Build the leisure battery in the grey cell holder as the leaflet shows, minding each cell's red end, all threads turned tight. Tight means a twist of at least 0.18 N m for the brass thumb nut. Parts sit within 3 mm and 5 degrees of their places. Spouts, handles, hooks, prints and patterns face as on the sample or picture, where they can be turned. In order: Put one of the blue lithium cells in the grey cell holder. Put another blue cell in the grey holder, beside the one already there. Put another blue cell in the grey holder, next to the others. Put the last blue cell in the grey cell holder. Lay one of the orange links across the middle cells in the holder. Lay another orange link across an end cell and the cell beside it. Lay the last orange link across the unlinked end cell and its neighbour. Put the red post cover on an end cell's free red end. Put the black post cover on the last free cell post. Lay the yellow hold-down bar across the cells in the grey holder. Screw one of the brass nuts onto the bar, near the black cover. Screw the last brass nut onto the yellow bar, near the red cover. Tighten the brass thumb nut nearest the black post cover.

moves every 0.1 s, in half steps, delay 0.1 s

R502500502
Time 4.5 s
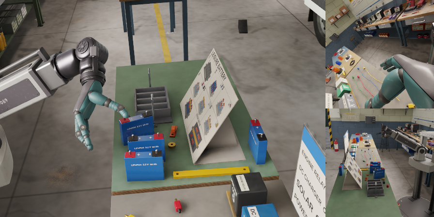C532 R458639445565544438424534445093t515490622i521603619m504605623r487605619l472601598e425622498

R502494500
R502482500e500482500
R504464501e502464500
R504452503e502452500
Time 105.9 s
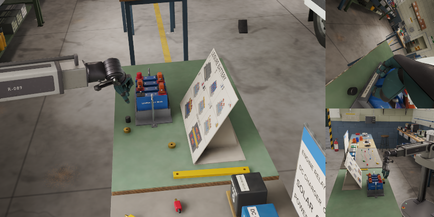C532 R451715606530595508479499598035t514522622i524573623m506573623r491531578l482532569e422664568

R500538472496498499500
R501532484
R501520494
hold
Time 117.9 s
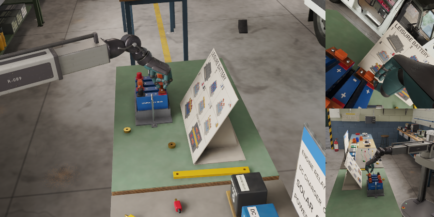C532 R489701606500600500600500509009t515536622i523560622m506559623r491531578l482532570e439651590

R500514500
R500514500i501498500
R500514500
R500516500
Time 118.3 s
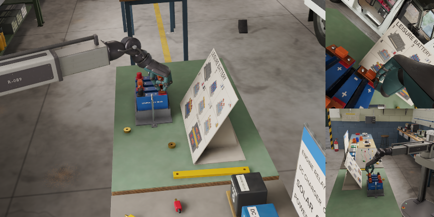C532 R489703606500600500600500509008t515536622i523559622m506559623r491531578l482532570e439653590

R500520500
R500522502
R500524502
R500526502
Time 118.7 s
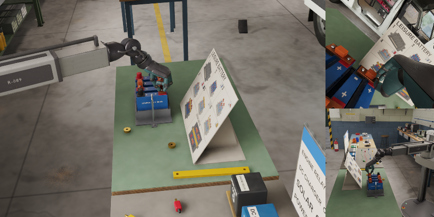C532 R489704606500600500600500509007t515536621i524559622m506558622r491531578l482532570e439654590

R500530502m500502502
R500536502t501503499i500497499m500501501
R500540502t501507498i499496499m500499500r500499497l501500498
R498544502t501509497i499496499m500499500r500499496l501499496
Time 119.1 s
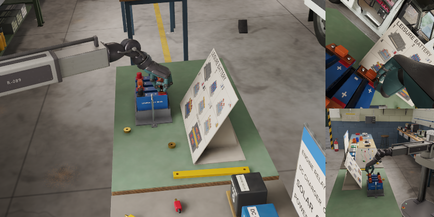C532 R489705606501600500600499509006t515536621i524557622m506557620r491531578l482532570e439655590

R504502501500500500500t502510497r500499496
R504504501t502510497i499495498m500499501r500499496l501499496
R504506503500500500500t502511496i499494498r500499496l501500497
Rt502512496i499495499m500498500r500499496l501500497
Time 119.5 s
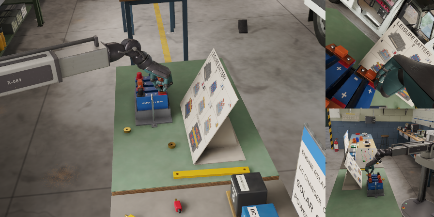C532 R490704607501600500600499509003t514537621i523556621m506556620r492530574l483531566e439655590

Rt502510497i500495499m500499500r500499496l501500497
Rt502506498i500497499m500502501l501500499
R502506500t502506498i500496499m500502501r500500497
R502502500t501507497m500501500r500500497l500500499
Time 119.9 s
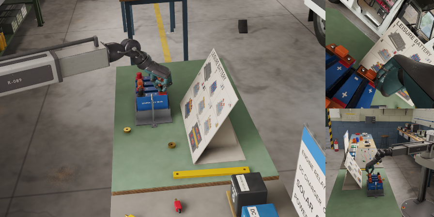C532 R489704606501600500600499508002t515539621i523557622m506555621r492529570l483531562e439654590

R502500500t501505498i500497499m500502501r500500496l501500497
Rt501502499i500499500m500503501
Rt501501500i500501500l501500500
Rt500499500m500503501r500501500l500500503
Rt500500501r499501502l500500504
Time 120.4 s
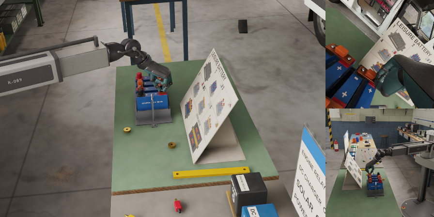C532 R489704606501600500600499509002t515539621i523556621m506556621r492529567l483531559e439654590

R502500500m500502501l500500502
R502498500t500496501i501505501m500505502r499500503l500501505
R502496498t500491501i501510502m500509502r500501503l500501506
R502494498t500489500i501512501m500510501r500501503l500501504
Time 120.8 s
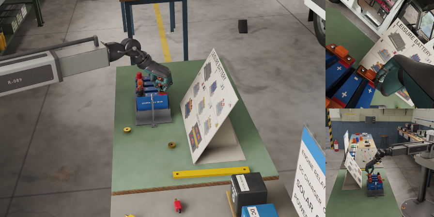C532 R489704606501600500600499509007t515537622i523557622m506560622r491530571l482531563e439654590

R501488496500498500500t500492500i500510501r500501503
R499474492500496498500i500504500r500501503l500501502
R495462481503490492500t500501500i500499500m500499500r500501503l500501502
R486460461507480483500t500498500i500501500m500502500l500501502
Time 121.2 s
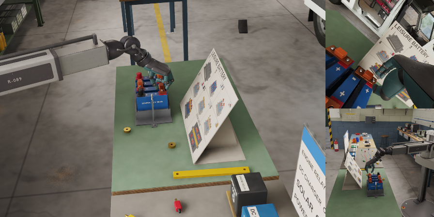C532 R489699605503600500599497512025t515527622i524568623m506568623r492531576l482532567e437650587

R479470444506472477500t500494500i500505500m500505500r500500502l500500504
R476482433504468474500t500493500i500506499m500506500l500500503
R477494431504470474500
R480504436504474476500i500502499
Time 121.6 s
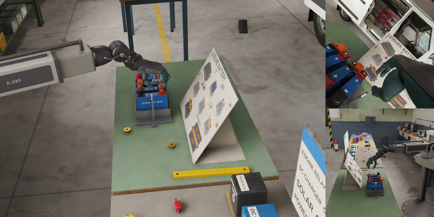C532 R485694594518598505593481530035t515522622i524572623m506573623r492531578l482532570e429650574

R482506447501480480500
R486506459500484486500
R490506472499490492500
R496504485499494496500
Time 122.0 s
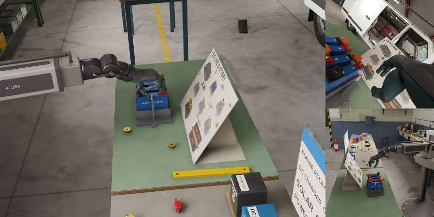C532 R481695583530595510585469543037t515521622i524574623m506574623r492531578l482532570e420656557

hold
hold
hold
B504494500
B511483500
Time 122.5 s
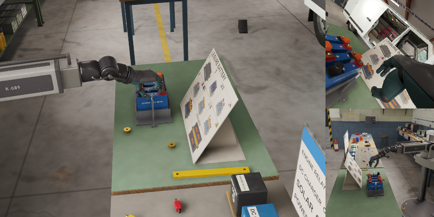C532 R481695583531595510584468544037t515521622i524574623m506574623r492531578l482532570e421656556

B520470500
B527460500
B531454500
B531454500
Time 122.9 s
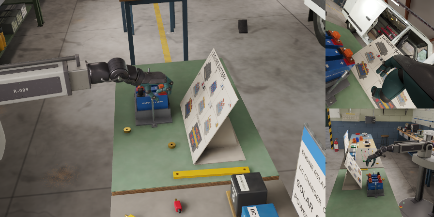C532 R496695575531595510584468544037t515521622i524574623m506574623r492531578l482532570e437656548

B527459500
B521468500
B513480500
hold
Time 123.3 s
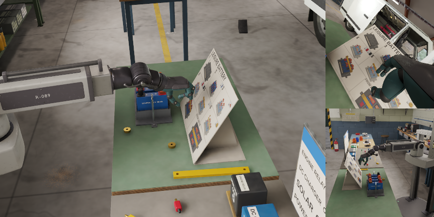C532 R513696566530595510584468544037t515521622i524574623m506574623r492531578l482532570e452656540

hold
hold
hold
hold
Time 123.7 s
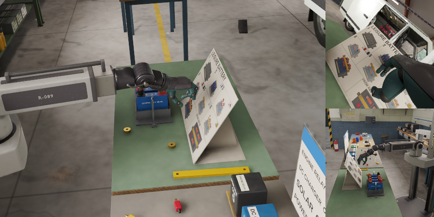C532 R513695566531595510584468544037t515521622i524574623m506574623r492531578l482532570e452656540

R502502498
hold
hold
hold
R501504480498492500500
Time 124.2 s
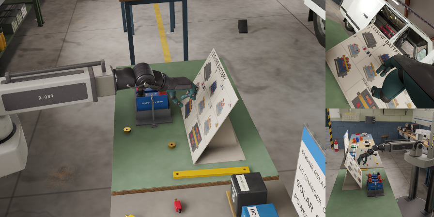C532 R513695566531595510584468544037t515521622i524574623m506574623r492531578l482532570e452656540

R501510458494482499500
R503516432490472500500
R506520414488464500500
R509524396486458500500
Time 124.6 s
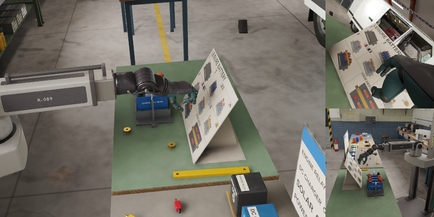C532 R513698556529595509577471557037t515521622i524574623m506574623r492531578l482532570e455657526

R513530383486452502500
R520534378484450501500
R528536377484450501500
R537540380486452502500
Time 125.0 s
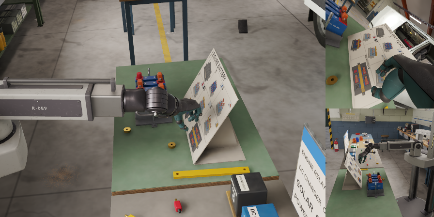C532 R515704532526596509553478582037t515521622i524574623m506574623r492531578l482532570e468660502

R545544386485454504500
R555548397485456506500
R563550413485456508500
R565550450484458512500
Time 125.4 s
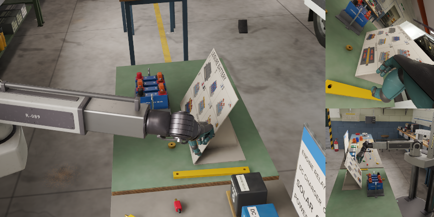C532 R523712511522597508527486595037t515521622i524574623m506574623r492531578l482532570e484664485

R560548489484462514500
R547542526486472512500
R530534543490482511500
R514526541493490507500
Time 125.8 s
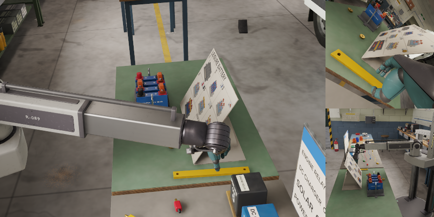C532 R535723507512599502499498600037t515521622i524574623m506574623r492531578l482532570e510671485

R508522528495496505500
R504514513500498502500
R501506504
R500500502500500500500
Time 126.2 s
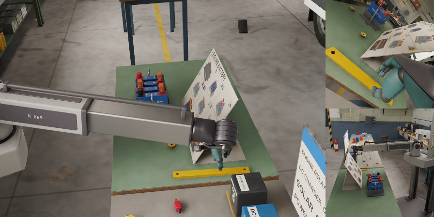C532 R537727512509600501495500600037t515521622i524574623m506574623r492531578l482532570e513673489

R500500502
R500504500
R498518498
R498532498500502500500
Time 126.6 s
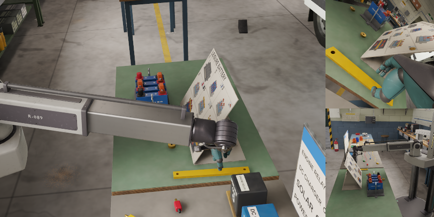C532 R536727512509600500496500600037t515521622i524574623m506574623r492531578l482532570e513675489

R498538498
R500534498
R500520500
hold
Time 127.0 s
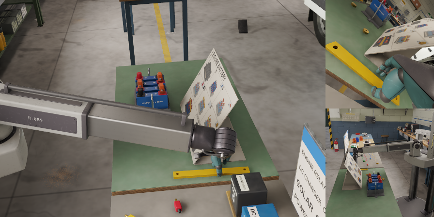C532 R536734511508600500497500600037t515521622i524574623m506574623r492531578l482532570e512680488

hold
hold
R502504500
hold
R500504500
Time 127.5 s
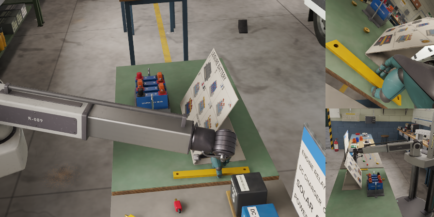C532 R536735511508600500497500600037t515521622i524574623m506574623r492531578l482532570e512681488

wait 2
R502502502
Rt501501500m500498500
R502500502t501505500i500496500m500495500
R500498500t500505500
Ri500496500m500495500
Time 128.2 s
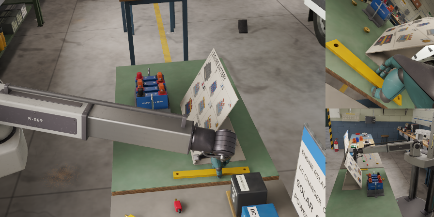C532 R536735511509600500497500600035t515522622i524573623m506572623r492531578l482532570e512681488

Rt500504500i500496500m500495500
R502502502i500496500m500495500
Rt500499500i500496500m501500500
Ri500496500
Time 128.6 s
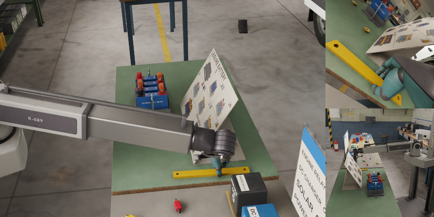C532 R536735511509600500496500600025t515526622i524567623m506566623r492531578l482532570e512681488

R500502500t500505499i499499500m500496499r500500499
Rt502517495i499494499m499490497r500499496l501500498
Rt503527491i498489497m499486495l501499496
R502502500t503528489i498487496m499485494r500499496l502499496
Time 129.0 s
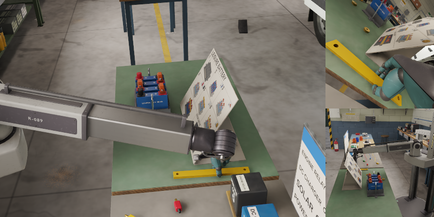C532 R536735511509600500497500600023t515527622i524566623m506565623r492531577l482532569e512681488

Rt503528489i498486496m499484494r500499496l502499496
Rr500499496l502500496
R502498502r500499496l501499496
R502494502r500499496l501499496
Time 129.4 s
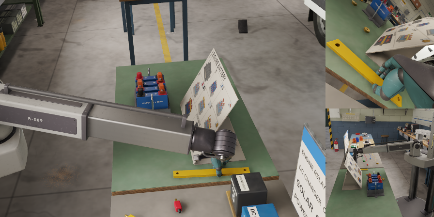C532 R536735511509600500497500600022t515528622i523566623m506565623r492530572l484531563e512681488

R500478500r500499496l500499496
R498458500r500499496
R497434495500502500500r500499496
R493416491500504500500r500500496l500501499
